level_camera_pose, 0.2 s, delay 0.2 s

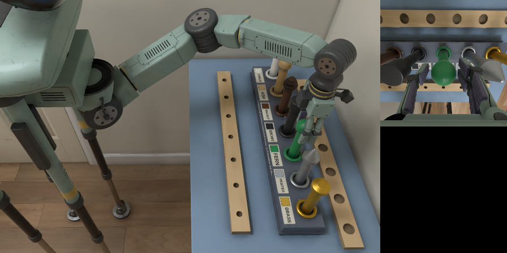R 318 722 570, 0 100 0, 1 0 -100, 61. Base. Camera 901, 0 78 62, 100 0 0
R579681393500600500501500400061 B500500500

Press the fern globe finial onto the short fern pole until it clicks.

R579678393500600500502500400061
